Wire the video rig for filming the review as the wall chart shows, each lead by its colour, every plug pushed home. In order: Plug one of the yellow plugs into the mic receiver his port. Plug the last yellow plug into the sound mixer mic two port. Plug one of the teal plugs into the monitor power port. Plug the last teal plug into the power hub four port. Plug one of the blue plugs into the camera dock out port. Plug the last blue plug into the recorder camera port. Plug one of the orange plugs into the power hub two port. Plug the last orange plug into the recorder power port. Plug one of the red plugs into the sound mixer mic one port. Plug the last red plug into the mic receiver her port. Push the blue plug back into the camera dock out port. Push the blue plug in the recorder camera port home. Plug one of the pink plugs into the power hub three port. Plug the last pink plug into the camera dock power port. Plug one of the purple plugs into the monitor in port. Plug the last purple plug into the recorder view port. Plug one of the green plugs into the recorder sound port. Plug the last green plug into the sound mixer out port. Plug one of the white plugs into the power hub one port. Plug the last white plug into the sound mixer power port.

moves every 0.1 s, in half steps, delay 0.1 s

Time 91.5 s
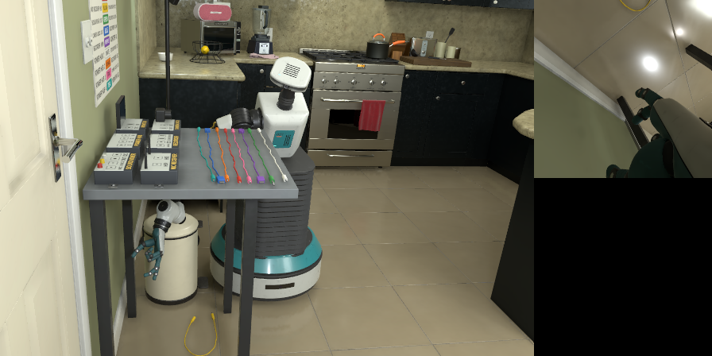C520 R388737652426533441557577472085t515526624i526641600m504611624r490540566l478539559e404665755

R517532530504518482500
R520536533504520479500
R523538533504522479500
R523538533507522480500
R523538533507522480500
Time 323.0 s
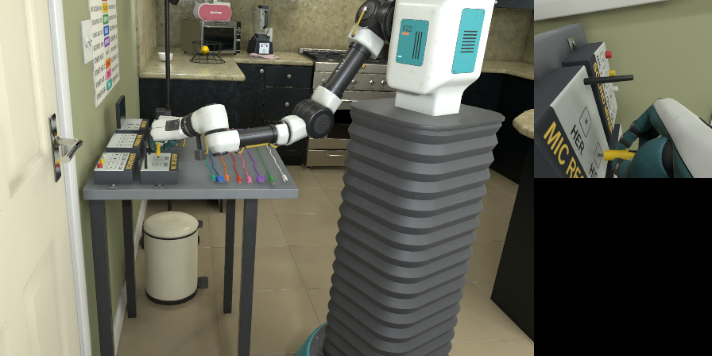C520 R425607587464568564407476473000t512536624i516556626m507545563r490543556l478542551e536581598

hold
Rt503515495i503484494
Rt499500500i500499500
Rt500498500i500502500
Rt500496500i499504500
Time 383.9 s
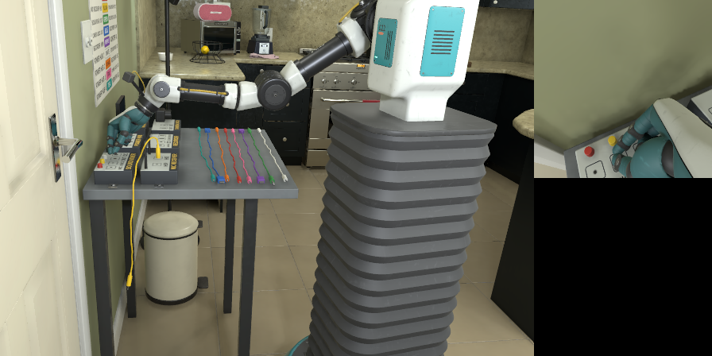C520 R397605573487576436416526548000t514541624i518552626m507544568r490541560l478540555e505561593

Rt501503499
Ri501498499
hold
hold
hold
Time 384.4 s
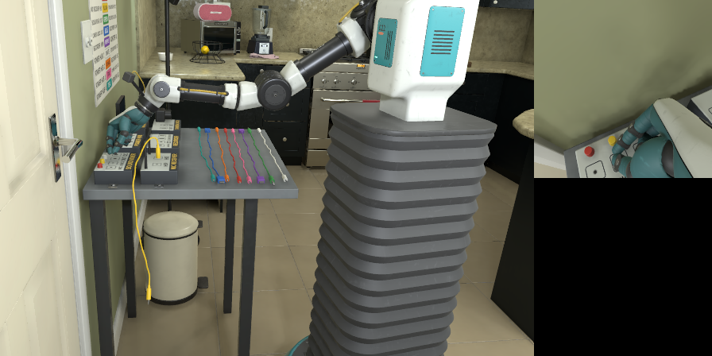C520 R397605573487576436416526548000t514541623i518552626m507544568r490541560l478540555e505561593

R504488502492498499500
R504482505483494500500t501496500i499503501m500499502r500500502l501499501
R503478510477492500500t500487500i498513501m500499505r500500503l500500502
R503476510477492500500t500483500i498517500m500500506r500500503l500500502
R503458510t500487500i498514499l500500502
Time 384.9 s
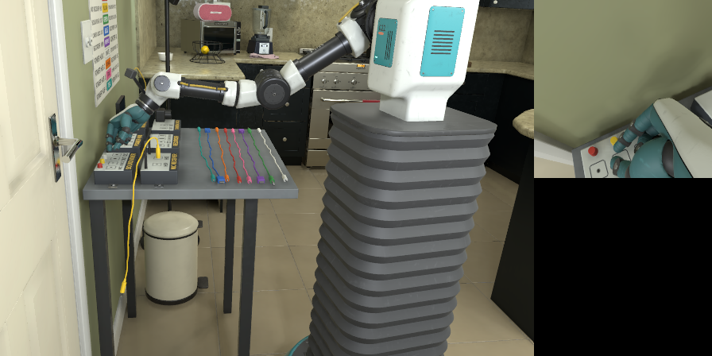C520 R397603574490568428414532541003t514533623i517560626m507543572r490541563l478540557e505560597

R505438506494494499500i499507499r500500502
R506418505500492500500t501499501i499501500l500500501
R512410503502490499500l500500501
R538422504504488495500r500499501
R567438509504484489500t500501500
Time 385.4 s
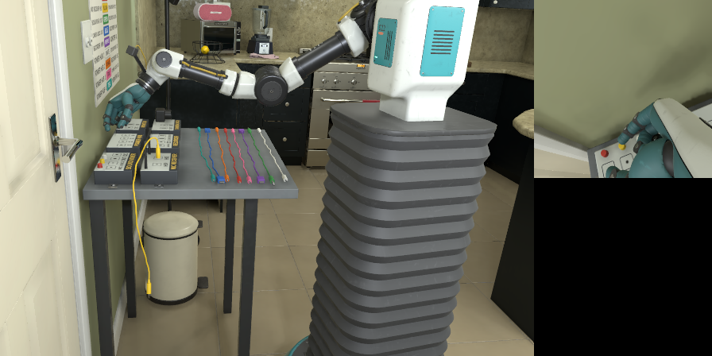C520 R398586576496566425412534535017t515524624i515569626m507544574r490541565l478540559e504559602

R591466514506482485500l501499501
R602482516508480484500t500501500
R606496515511482484500
R606498515511484484500
R597498512510486487500
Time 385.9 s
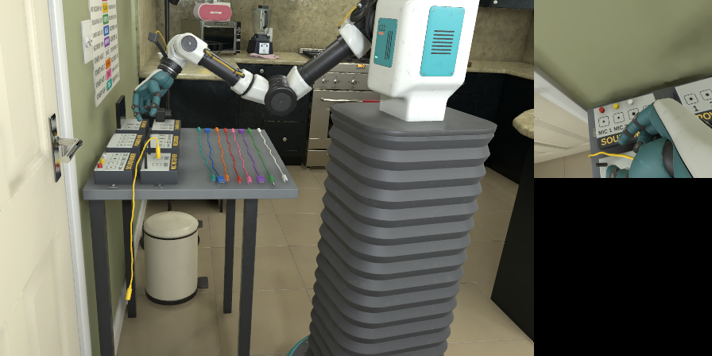C520 R421580580513570430413541525016t515526624i515569626m507544574r490540566l479539560e511567611

R583498510508488491500
R565498506505492496500
R549498505503496500500
R530498503
R513498500500498500500
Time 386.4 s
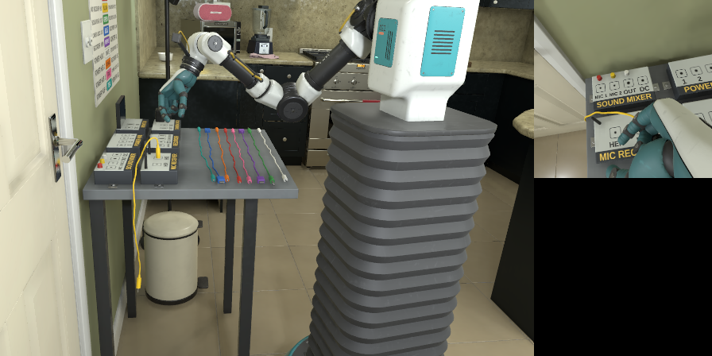C520 R439581582520573435413543522016t515526624i515569626m507544574r490540566l479539560e521574620

hold
hold
hold
hold
hold
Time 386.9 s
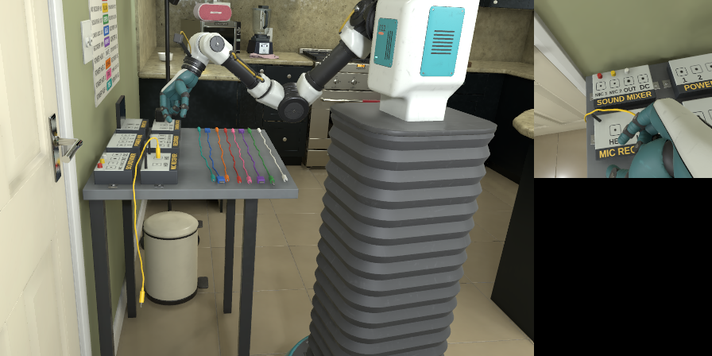C520 R439581582521573435413544521016t515526624i515569626m507544574r490540566l479539560e521574620

hold
hold
hold
hold
hold
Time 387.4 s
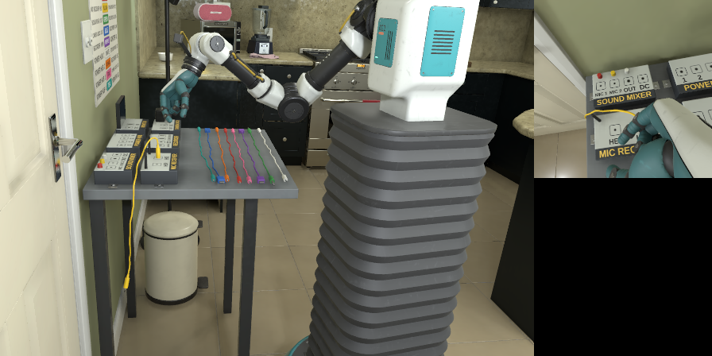C520 R439581582521573435413544521016t515526624i515569626m507544574r490540566l479539560e521574620

hold
hold
hold
hold
hold
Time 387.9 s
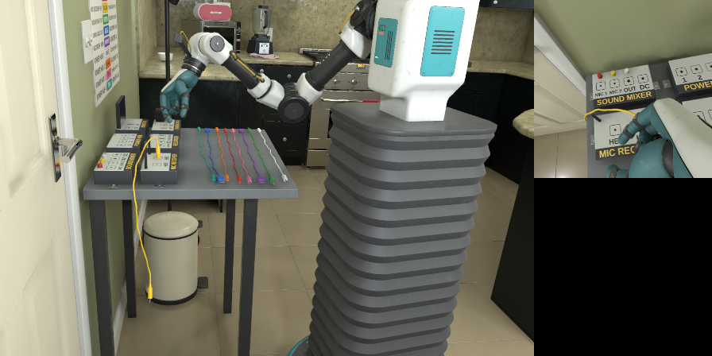C520 R439581582521573435413544521016t515526624i515569626m507544574r490540566l479539560e521574620

hold
hold
hold
hold
hold
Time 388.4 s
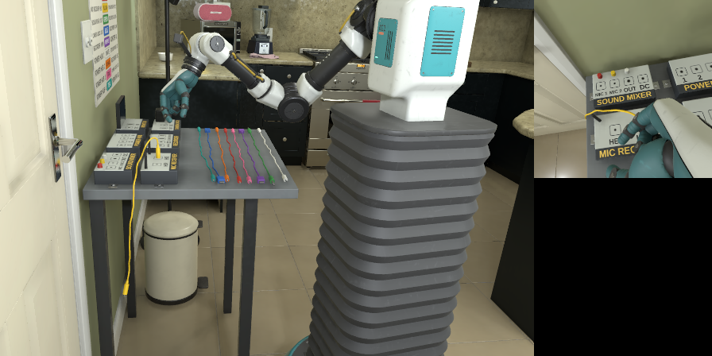C520 R439581582521573435413544521016t515526624i515569626m507544574r490540566l479539560e521574620

hold
hold
hold
hold
hold
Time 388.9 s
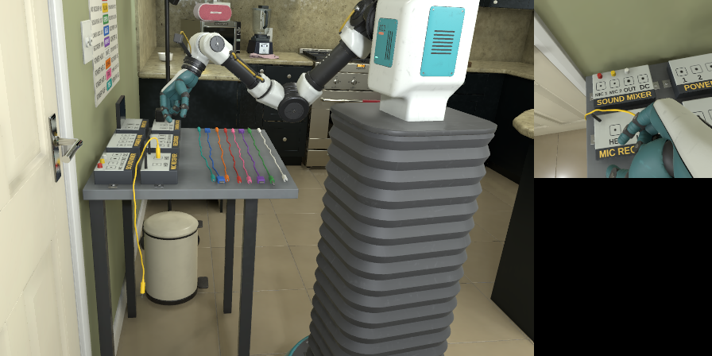C520 R439581582521573435413544521016t515526624i515569626m507544574r490540566l479539560e521574620

hold
hold
hold
hold
hold
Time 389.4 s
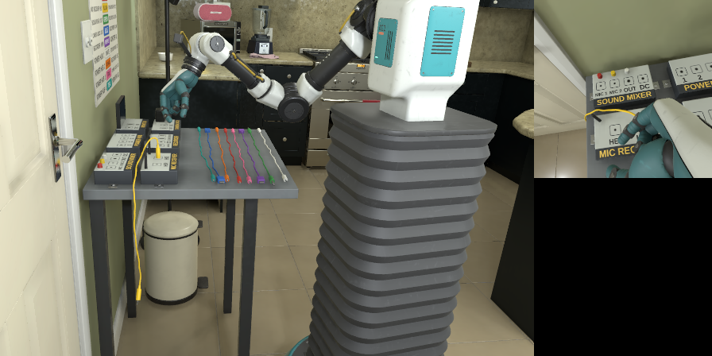C520 R439581582521573435413544521016t515526624i515569626m507544574r490540566l479539560e521574620

hold
hold
hold
hold
hold
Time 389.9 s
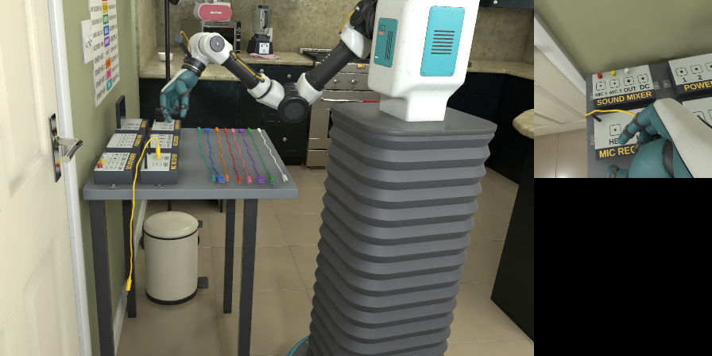C520 R439581582521573435413544521016t515526624i515569626m507544574r490540566l479539560e521574620

hold
hold
hold
hold
hold
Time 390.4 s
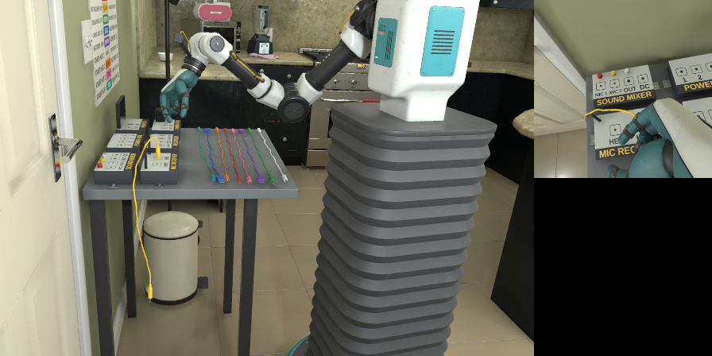C520 R439581582521573435413544521016t515526624i515569626m507544574r490540566l479539560e521574620

hold
hold
hold
hold
hold
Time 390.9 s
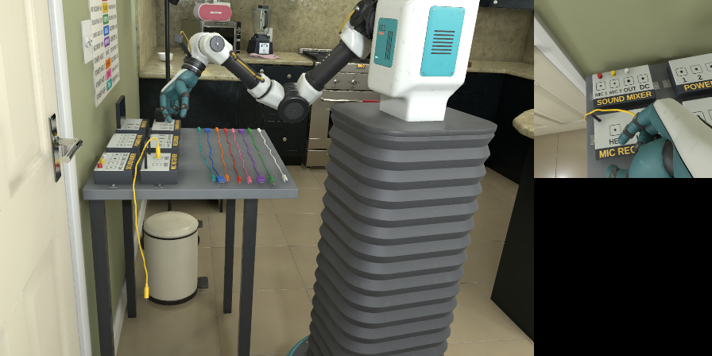C520 R439581582521573435413544521016t515526624i515569626m507544574r490540566l479539560e521574620

hold
hold
hold
hold
hold
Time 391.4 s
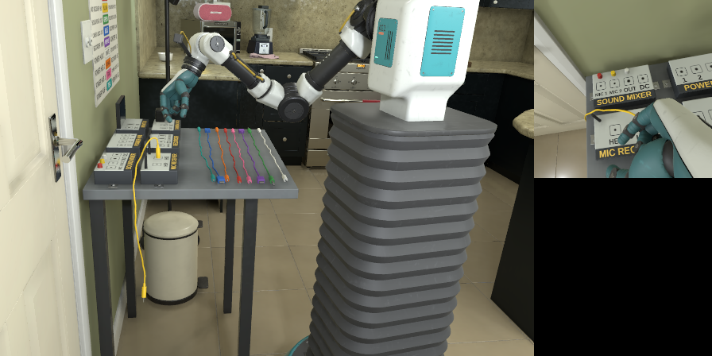C520 R439581582521573435413544521016t515526624i515569626m507544574r490540566l479539560e521574620

hold
hold
hold
hold
hold
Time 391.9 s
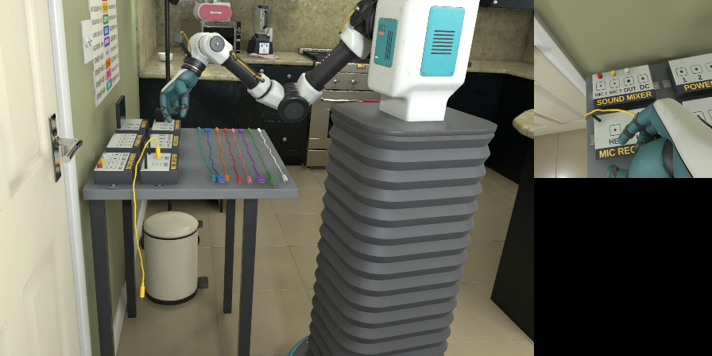C520 R439581582521573435413544521016t515526624i515569626m507544574r490540566l479539560e521574620

hold
hold
hold
hold
hold
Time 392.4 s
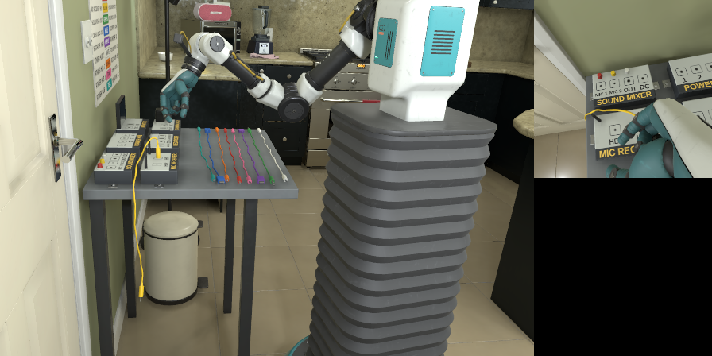C520 R439581582521573435413544521016t515526624i515569626m507544574r490540566l479539560e521574620

hold
hold
hold
hold
hold
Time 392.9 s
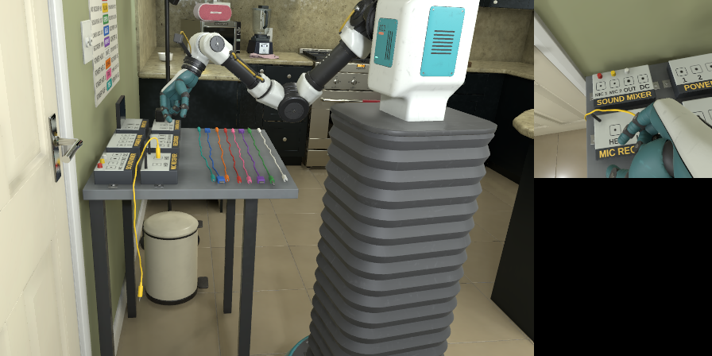C520 R439581582521573435413544521016t515526624i515569626m507544574r490540566l479539560e521574620

hold
hold
hold
hold
hold
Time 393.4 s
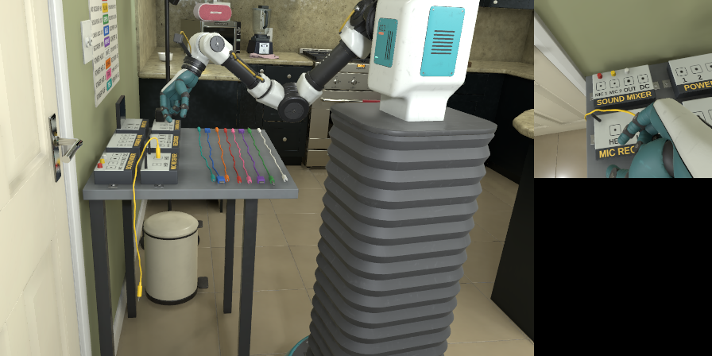C520 R439581582521573435413544521016t515526624i515569626m507544574r490540566l479539560e521574620

hold
hold
hold
hold
hold
B502506506
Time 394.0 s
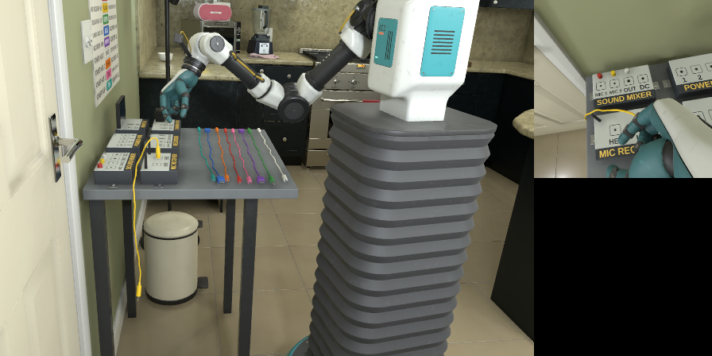C520 R439581582521573435413544521016t515526624i515569626m507544574r490540566l479539560e521574620

B505518518
B509533533
B512546546
B514554554
B514559559
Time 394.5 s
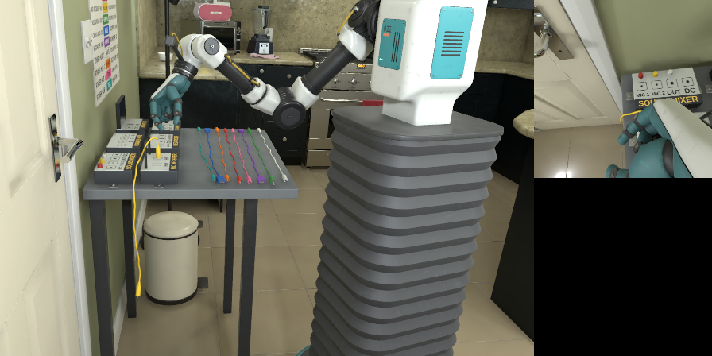C520 R439580552527573437411544512016t515526624i515569626m507544574r490540566l479539560e517574601

B514557556
B513552552
B510540541
B506526528
B503512512
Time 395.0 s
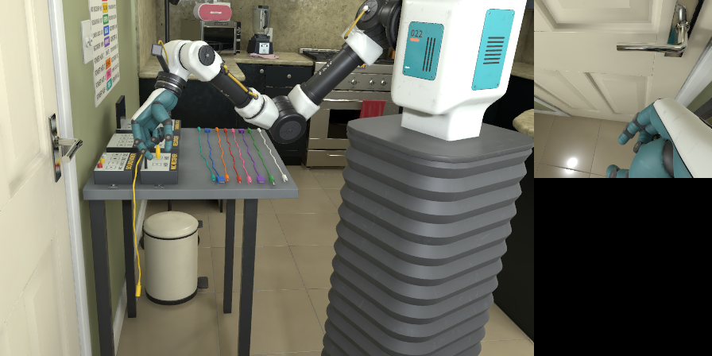C520 R445580497538574444410544496016t515526624i515569626m507544574r490540566l479539560e513574561

hold
hold
hold
hold
hold
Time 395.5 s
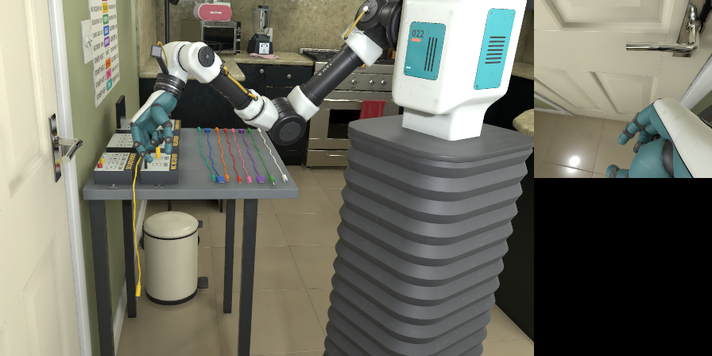C520 R445581496539573444410544495016t515526624i515569626m507544574r490540566l479539560e514574556

hold
hold
hold
hold
hold
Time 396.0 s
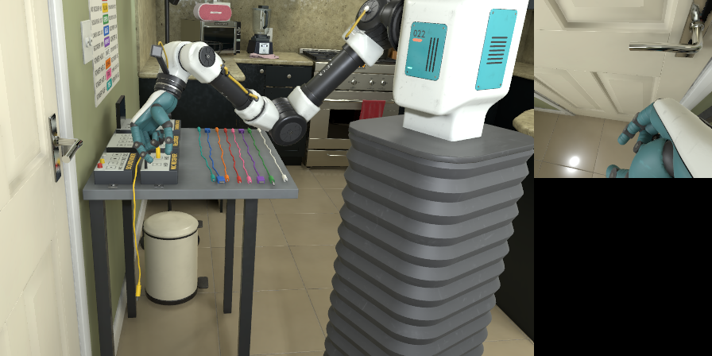C520 R446581495539573444410544495016t515526624i515569626m507544574r490540566l479539560e514574556

hold
R503504498e498506504
R503516498e498518504
R503532500e496536505
R503544500e498548507
